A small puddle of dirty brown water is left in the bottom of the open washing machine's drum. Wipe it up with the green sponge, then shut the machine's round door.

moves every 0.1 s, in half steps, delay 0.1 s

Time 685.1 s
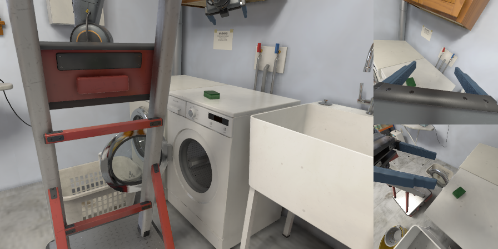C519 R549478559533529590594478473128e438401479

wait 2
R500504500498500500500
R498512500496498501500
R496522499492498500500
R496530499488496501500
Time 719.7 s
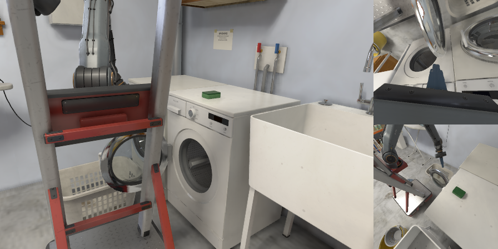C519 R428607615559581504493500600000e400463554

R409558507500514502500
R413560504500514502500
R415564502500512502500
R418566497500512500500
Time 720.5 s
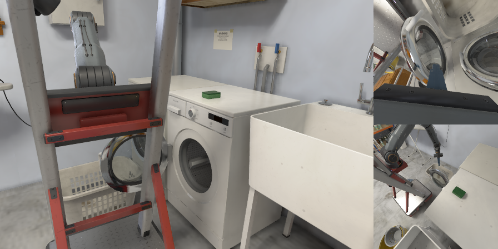C519 R392636613559580492514500599000e376490568

R452576459500514500500
R464566457500512500500
R474554456500510500500
R484542463500508500500
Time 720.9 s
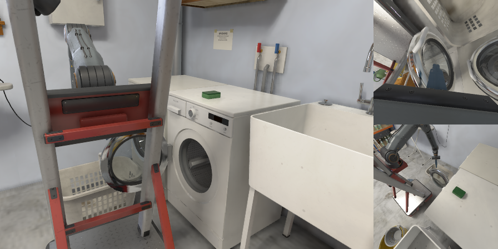C519 R384651604559580487523499597000e368502569

R493526475
R495512487498502502500
hold
R500502500
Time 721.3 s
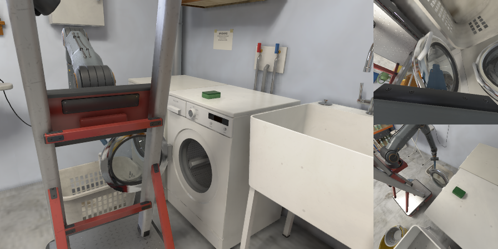C519 R383654600558580485525500597000e366504570

hold
hold
R505498487
R514498470
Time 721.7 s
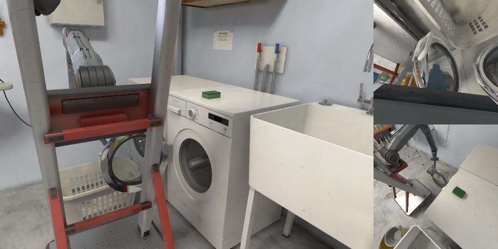C519 R383655599558580485525500597000e366503569

R526498447
R535500427500502500500
R545500415
R553500411
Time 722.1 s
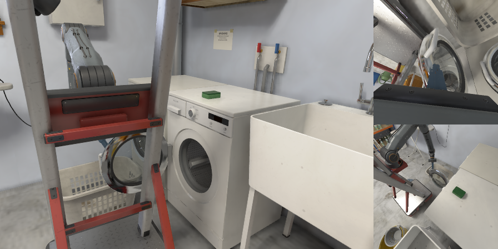C519 R390655585558580485526500597000e367498567

R558498416500502500500
R563498421
R567500422
R568500428
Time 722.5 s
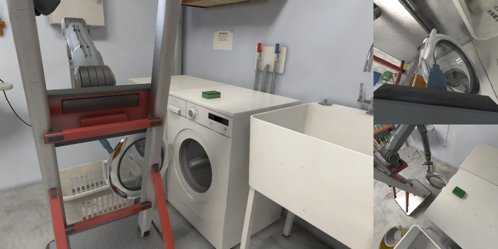C519 R403655567557580485526500596000e370493566

R574500433500502498500
R574500437
R572498444
R568498453498502498500
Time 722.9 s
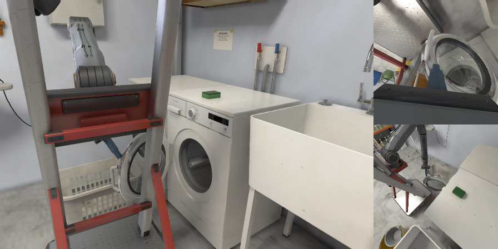C519 R419655554558580484527500596000e376492569

R565500460
R560500465500502498500
R555498470
R550498477
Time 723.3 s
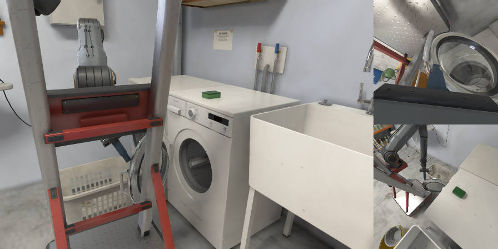C519 R432655546558580483528500596000e386494574

R543500483500500498500
R538500486
R528500488
R519500492
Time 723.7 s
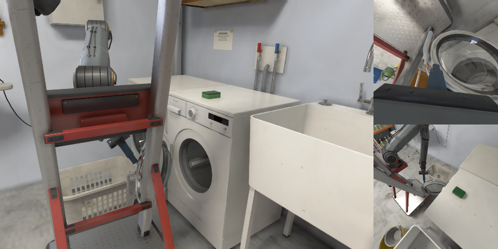C519 R441655542558579482529500596000e394495577

R511500496
hold
hold
hold
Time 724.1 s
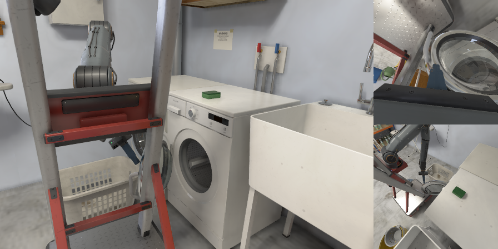C519 R442655542559579483528500596000e395496577

R504500499
R508500498
R509500496
R511498496
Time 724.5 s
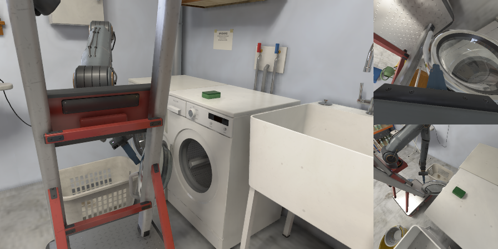C519 R443655541559579483528500596000e397496578

R511498496500500498500
R511500496
R511500496
R512500497
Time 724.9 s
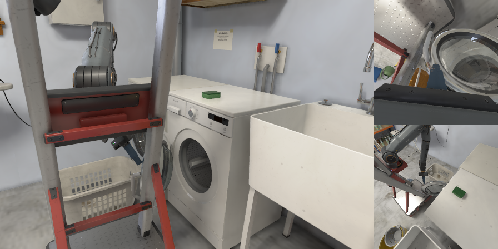C519 R446655541559579482528500596000e399496579

R510500498
R511500496
R511500496
R512500497
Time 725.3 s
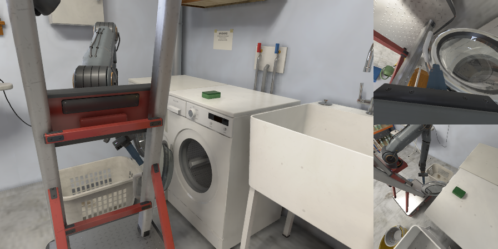C519 R448655540559579482528500596000e402497579

R510500498
R512500497
R512498497
R512498497
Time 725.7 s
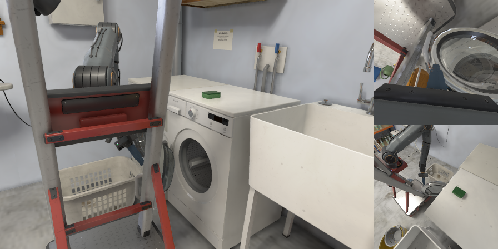C519 R451655539559579482528500596000e405497580

R510500498
R511500496500498498500
R512500497
R512500497
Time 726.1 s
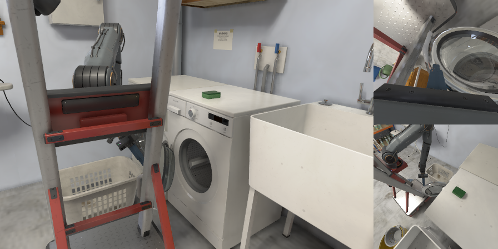C519 R453655539560578483527500596000e408498580

R512500497
R512500497
R512500497
R509500496
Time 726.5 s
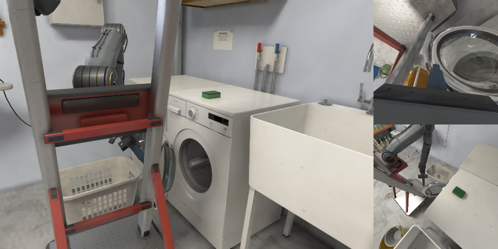C519 R456655538560578483528500596000e411498581

R509500496
R512500497
R512500497
R512500497500498500500
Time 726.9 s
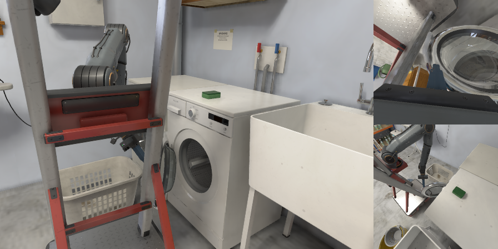C519 R458655538560578483527500596000e415498581

R512498497
R512498497
R512500499
R512500499
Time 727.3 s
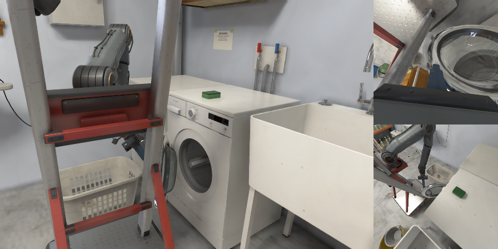C519 R460654537560578483527500596000e419498581

R510500498
R510500498500498498500
R508500498
R506500499
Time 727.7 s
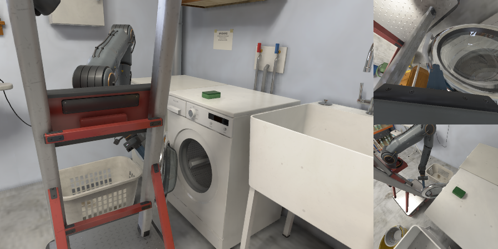C519 R463655537561578484526500597000e421499581

R502500500
hold
hold
R516500499500498500500
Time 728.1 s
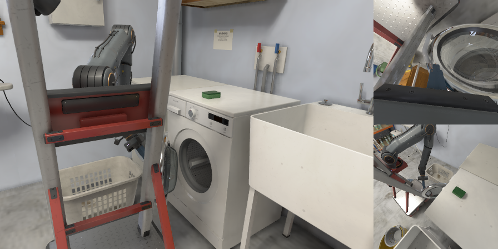C519 R463655537561578484526500597000e421499581

R536500496500496500500
R565500496500494500500
R589500497500490500500
R605500502500486498500
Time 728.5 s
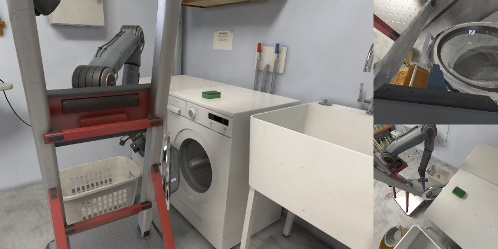C519 R476655536561578487521500598000e441499579

R608498508500482498500
R601498513500480498500
R594498517502480500500
R582500519502480500500
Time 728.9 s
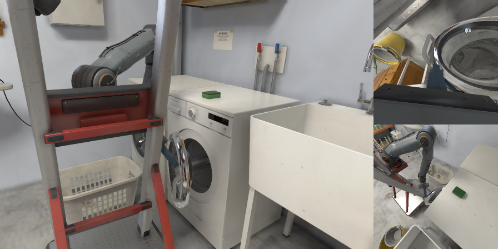C519 R498655539563578495507500600000e468498566

R576500521500480498500
R566500521500482498500
R558498520502484498500
R545498519502488498500
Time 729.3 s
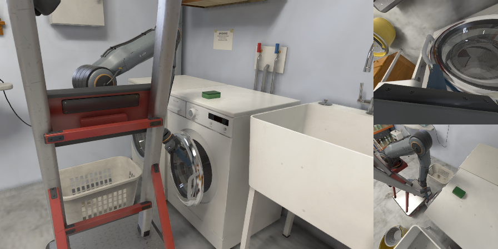C519 R512655543564577504494500600000e481496555

R538500516500490498500
R530500514500490498500
R527500513502492498500
R523500511502492500500
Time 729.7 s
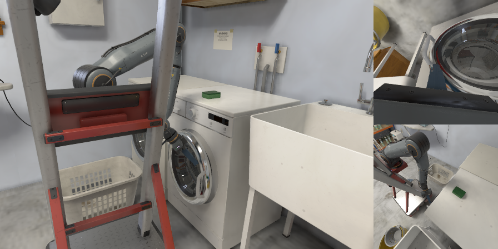C519 R520655546564576508487500599000e485496551

R523500511500492500500
R523500513500494498500
R526500515502494498500
R528500518502494498500
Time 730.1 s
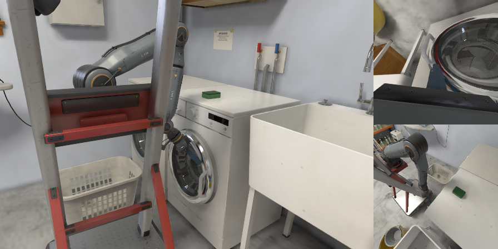C519 R523655548563576511482500598000e488496548

R535500521501492496500
R536500523
R536500523503496495500
R531500520
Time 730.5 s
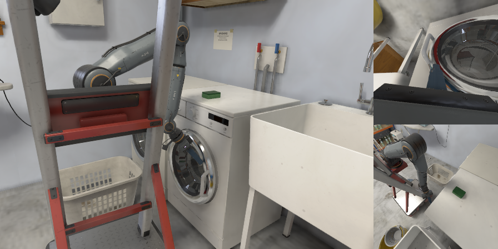C519 R525655549563577513478501598000e489495546

hold
R522500516
hold
R520498516
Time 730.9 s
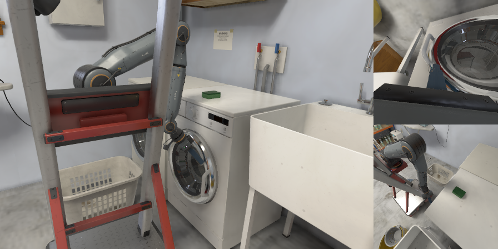C519 R526655549563577513478501598000e489495546

R509494512503500497500
R490486508502502500540
R457472499502504502540
R423464486500508508540
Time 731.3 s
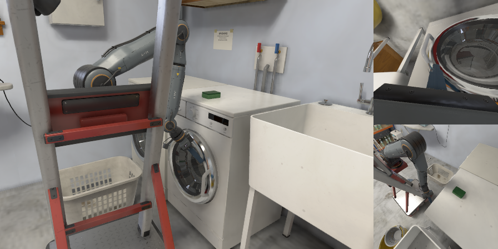C519 R522652550562577513480500598000e486492547

R418464481498508511540
R427468483498506509540
R446478485499504506540
R468486493499504504540
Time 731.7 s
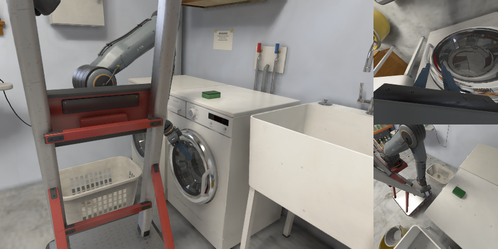C519 R507645546557581509484500599057e475483550

R485494495498502502523
R494498499500500502500
hold
hold
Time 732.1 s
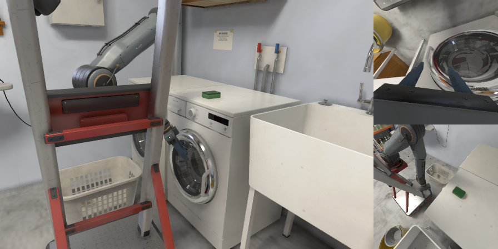C519 R505644545556582509485500599080e474481550

hold
hold
hold
hold
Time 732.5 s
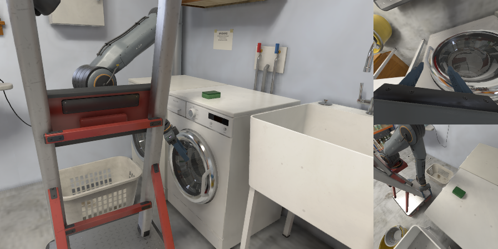C519 R505644545556582509485500599080e474481550

hold
hold
hold
hold
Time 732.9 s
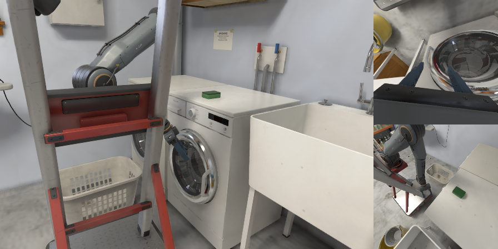C519 R505644545556582509485500599080e474481550

hold
hold
hold
hold
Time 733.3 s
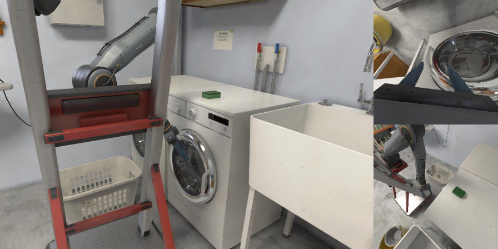C519 R505644545556582509485500599080e474481550

hold
hold
hold
hold
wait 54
done
